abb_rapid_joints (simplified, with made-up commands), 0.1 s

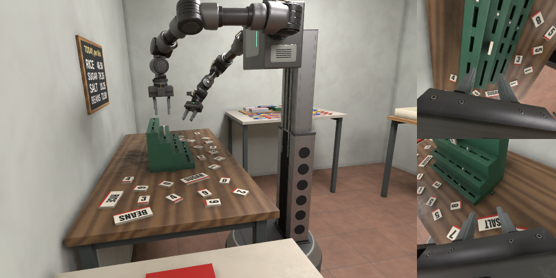R joints 39 65 -84 108 -9 -8 -130, 458 -283 144, 47 57 -67, 81 -59 7, 46. L joints 95 4 -118 73 -64 12 -107, 587 88 246, 0 -1 -100, -100 -5 0, 47. Torso joints 920. Base. Camera 520 1291 419, -11 -96 -25, -99 13 -4
T_ROB_R: MoveAbsJ [38.8,65.2,-84.0,108.4,-8.7,-7.9,-130.1], v10, fine, tool0;
T_ROB_R: g_MoveTo 45.6;
T_ROB_L: MoveAbsJ [94.5,4.5,-118.1,72.5,-64.1,12.3,-107.3], v10, fine, tool0;
T_ROB_L: g_MoveTo 46.7;
Set_torso [920.3];
Set_base [0.0,0.0,0.0];

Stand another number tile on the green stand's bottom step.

T_ROB_R: MoveAbsJ [44.2,63.0,-83.5,101.7,-23.1,-12.8,-116.8], v400, fine, tool0;
T_ROB_L: MoveAbsJ [95.7,7.1,-117.9,75.1,-64.6,12.4,-107.8], v150, fine, tool0;
T_ROB_L: g_MoveTo 49.2;
